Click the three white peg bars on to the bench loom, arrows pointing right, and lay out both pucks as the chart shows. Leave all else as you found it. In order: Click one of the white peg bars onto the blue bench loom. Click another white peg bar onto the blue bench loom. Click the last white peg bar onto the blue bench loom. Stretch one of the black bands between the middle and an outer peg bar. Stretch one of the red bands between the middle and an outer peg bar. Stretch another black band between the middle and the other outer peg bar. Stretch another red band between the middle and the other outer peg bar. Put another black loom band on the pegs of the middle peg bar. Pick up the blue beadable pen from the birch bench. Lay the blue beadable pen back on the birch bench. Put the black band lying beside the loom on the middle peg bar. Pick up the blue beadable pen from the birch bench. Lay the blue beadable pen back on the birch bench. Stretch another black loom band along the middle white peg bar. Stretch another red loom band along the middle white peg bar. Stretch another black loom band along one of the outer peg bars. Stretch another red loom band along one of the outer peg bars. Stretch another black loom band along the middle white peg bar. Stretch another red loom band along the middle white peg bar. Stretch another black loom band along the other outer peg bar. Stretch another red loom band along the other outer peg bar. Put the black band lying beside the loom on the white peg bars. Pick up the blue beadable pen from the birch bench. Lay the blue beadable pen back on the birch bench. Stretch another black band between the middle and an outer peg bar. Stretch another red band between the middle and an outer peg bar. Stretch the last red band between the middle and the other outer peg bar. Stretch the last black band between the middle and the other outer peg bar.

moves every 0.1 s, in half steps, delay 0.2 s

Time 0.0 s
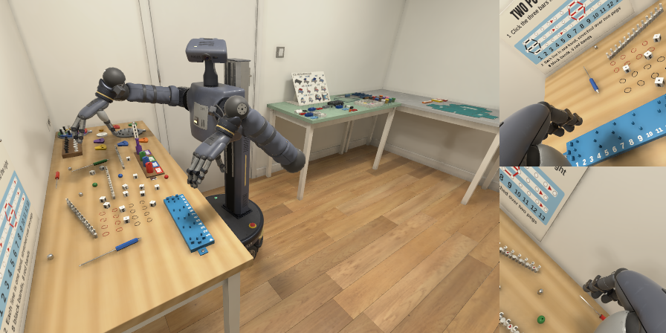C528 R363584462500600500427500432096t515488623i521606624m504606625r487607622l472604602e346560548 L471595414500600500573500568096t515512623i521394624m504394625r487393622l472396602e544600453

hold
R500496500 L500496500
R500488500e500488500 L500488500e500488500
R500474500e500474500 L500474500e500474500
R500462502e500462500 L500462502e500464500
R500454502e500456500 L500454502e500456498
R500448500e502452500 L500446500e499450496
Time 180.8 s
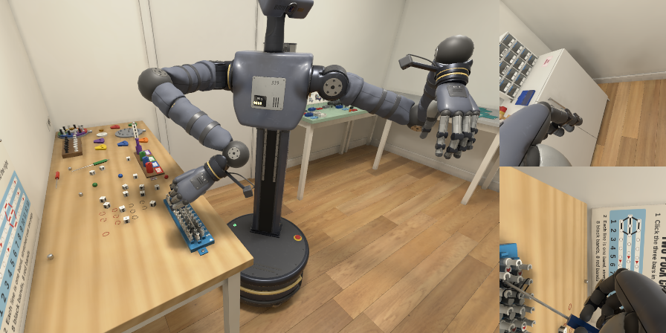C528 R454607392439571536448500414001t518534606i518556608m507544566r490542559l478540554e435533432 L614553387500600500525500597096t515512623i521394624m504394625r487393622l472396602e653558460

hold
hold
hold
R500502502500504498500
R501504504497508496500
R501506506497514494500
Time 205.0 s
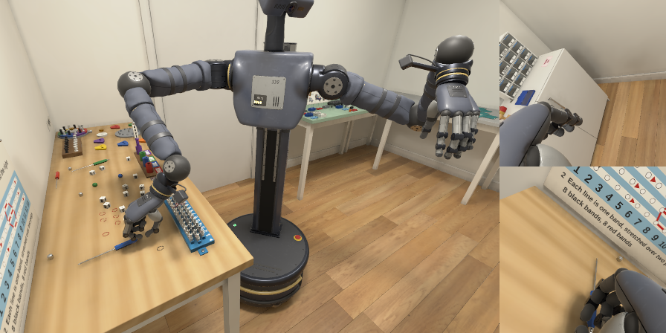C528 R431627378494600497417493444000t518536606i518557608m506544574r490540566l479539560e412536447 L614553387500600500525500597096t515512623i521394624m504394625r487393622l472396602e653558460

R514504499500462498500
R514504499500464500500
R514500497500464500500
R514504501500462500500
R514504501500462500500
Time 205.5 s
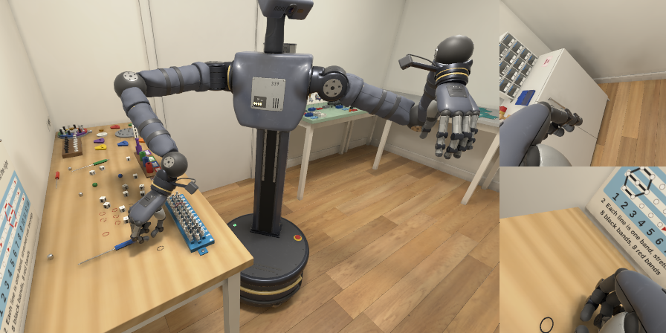C528 R435628378495600495439493421000t518536606i518557608m506544574r490540566l479539560e407537451 L613553387500600500525500597096t515512623i521394624m504394625r487393622l472396602e653558459

R513504502500462500500e484510521
R514502499500462498500e482510524
R512504500500464498500e487500517
R512504500500466500500
R510500500500472500500
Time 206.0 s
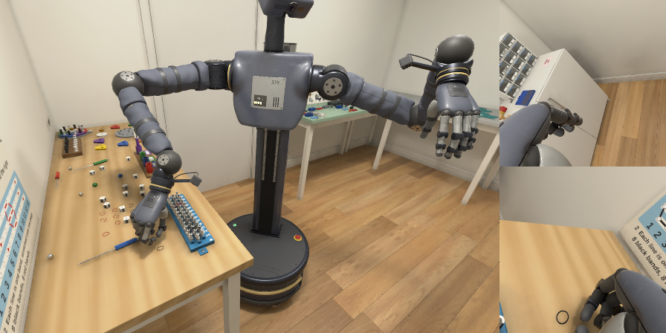C528 R439629378498600494473493404000t518536606i518557608m506544574r490540566l479539560e402538457 L613553387500600500525500597096t515512623i521394624m504394625r487393622l472396602e653558460

R508500499500482500500
R504500499500490498500
hold
R498500500500500500500
hold
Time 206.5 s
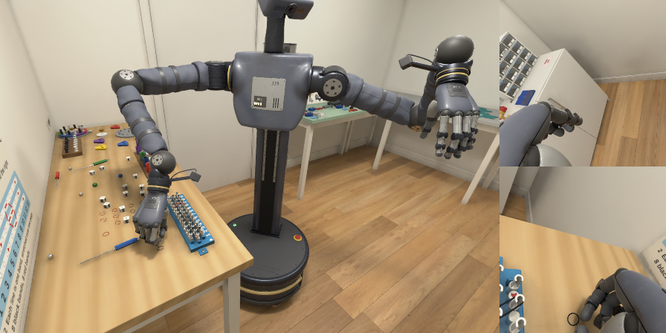C528 R441629378499600493492493401000t518536606i518557608m506544574r490540566l479539560e402537458 L614553387500600500525500597096t515512623i521394624m504394625r487393622l472396602e653558459

R500502500
R502506500
R502510500
R502516500498502500500
R502518500
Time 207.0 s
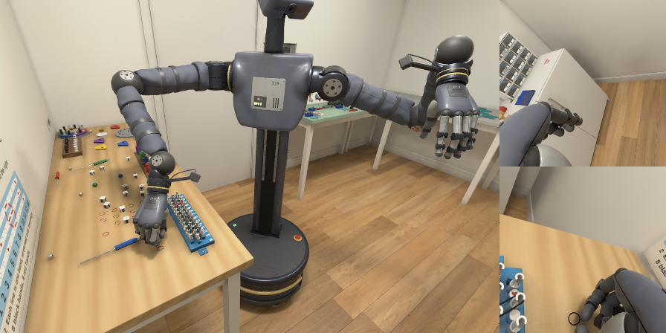C528 R441630378499600494491493401000t518536606i518557608m506544574r490540566l479539560e402538457 L614553387500600500525500597096t515512623i521394624m504394625r487393622l472396602e653558459

R502518500
R500514498
R500510500
R500506500
hold
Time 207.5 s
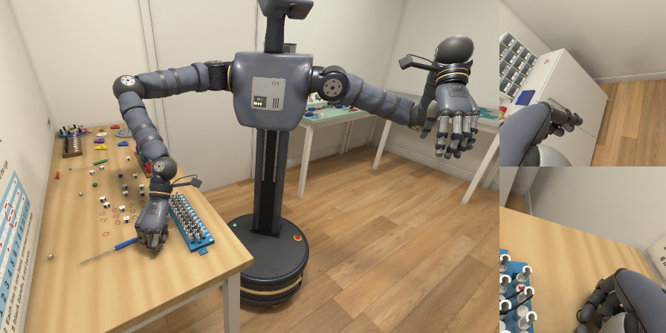C528 R442634378499600493491492401000t518536606i518557608m506544574r490540566l479539560e403541457 L614553387500600500525500597096t515512623i521394624m504394625r487393622l472396602e653558459

R500504500
hold
Rt500500501
Ri500501500
hold
R498502500t500503501i500496500
Rt500504501
Ri500495500
Rt500503500i500495499
Rt500503500
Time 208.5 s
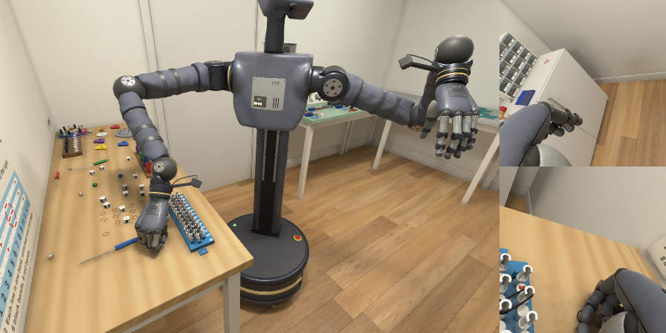C528 R442634378499600492491492401000t517540606i519553608m506543574r490540566l479539560e403542457 L614553387500600500525500597096t515512623i521394624m504394625r487393622l472396602e653558459

Rt500503500i501495499
Rt500504500
Ri501495499
R500504502t500500499i500499499
Rt500503497i500496497m500500499r500500499l500500499
Rt501505497i501495497m500500497r500500497l500500497
Ri501495497l501500497
Rm500500497r500500497
Rm500500497r500500497l501501498
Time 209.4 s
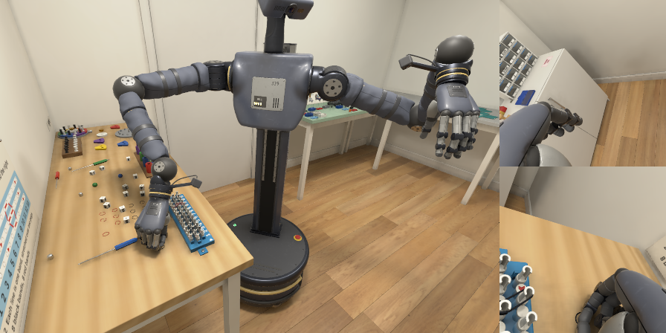C528 R442634378499600492490492401000t517541607i519551608m506544572r490540564l478539558e403542457 L614553387500600500525500597096t515512623i521394624m504394625r487393622l472396602e653558459

Rm500500497l500500498
Rm500500497r500500497l500500498
R500500502t501504498m500500497l500500498
R500496502i501496498r500501498l500501498
R498490500
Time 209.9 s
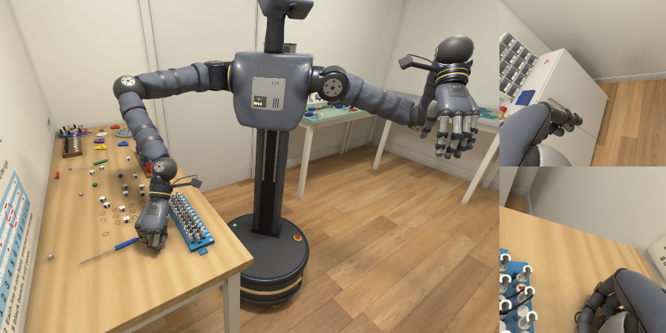C528 R442634378499600493491492401000t517541607i519551608m506544567r490540560l479540554e403541457 L614553387500600500525500597096t515512623i521394624m504394625r487393622l472396602e653558459

R498480500
R500470500e498472500
R504460501m500500501r499501501l500500501
R508454501
R509452502r500500501
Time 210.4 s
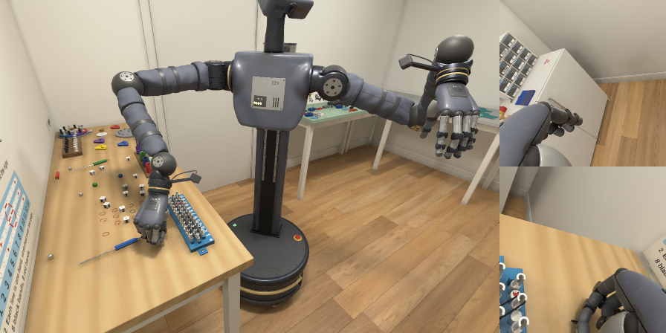C528 R442628378499600492491492401000t518541607i520551608m506544566r490541559l479541553e402536458 L614553387500600500525500597096t515512623i521394624m504394625r487393622l472396602e653558460

R509456502
R509468502t500503498
R504482501
R502494500
hold
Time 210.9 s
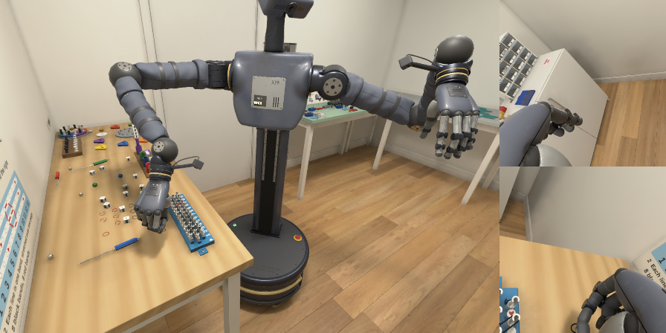C528 R444619378499600493491492401000t518541607i520551608m506544567r490541560l478541554e401531459 L614553387500600500525500597096t515512623i521394624m504394625r487393622l472396602e653558460

hold
Rm500500501
R496512501
R489530498
R483548497e503522495
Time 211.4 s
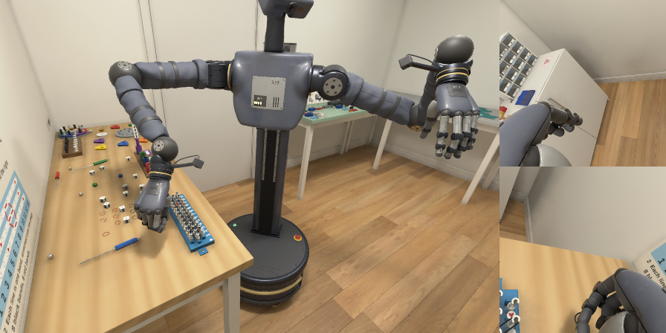C528 R444619378499600493491492401000t518541607i520551608m506544567r490541560l478541554e401531459 L614553387500600500525500597096t515512623i521394624m504394625r487393622l472396602e653558460

R480560500
R485554505
R494536509
R498520511i500497498r500500501l501500501
R500514512t500500499i500501499m500500503r500500502l500500502
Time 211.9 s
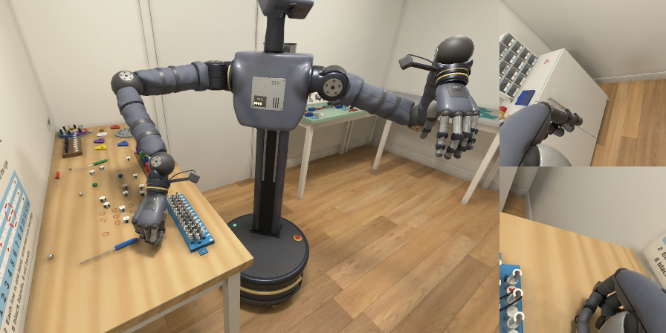C528 R440632379499600493491493401000t518541607i520551608m506544568r490541560l478541554e401539458 L613553387500600500525500597096t515512623i521394624m504394625r487393622l472396602e653558459

R501508508t500497500i499505500m500500502r500499505
R501504504t500495500i499506500m500500502r500499505l500500502
Rm500500502r500499503
R500498502t500498500r500500502l500500502
R500490502m500500502
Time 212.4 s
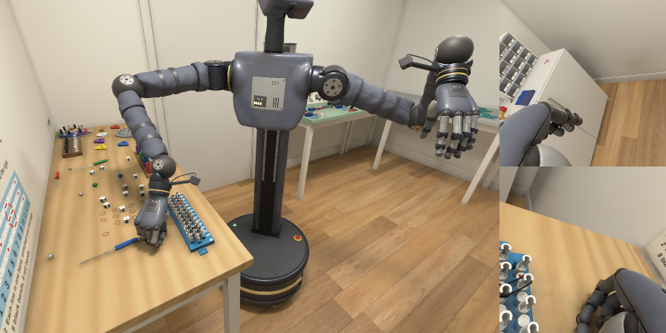C528 R440634380499600493491493401000t517537607i518557608m507544570r490540565l478541557e401541459 L614553387500600500525500597096t515512623i521394624m504394625r487393622l472396602e653558459

R498482502m500500502
R499480504m500500502l501499502
R501484504m500500502
R502488502l500499501
Rl500499500
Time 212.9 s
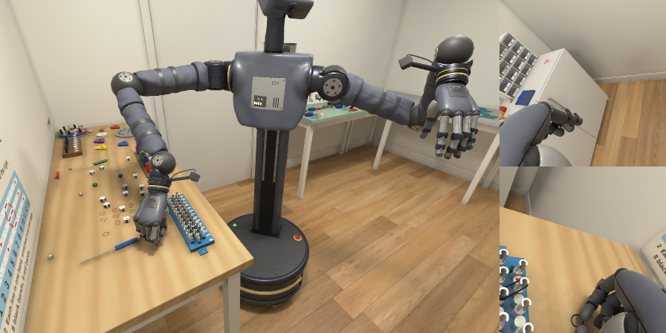C528 R440630381499600492491492401000t517536607i518558608m507543573r490540566l479540559e400539461 L614553387500600500525500597096t515512623i521394624m504394625r487393622l472396602e653558459

hold
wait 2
R498500502
hold
R501500504
hold
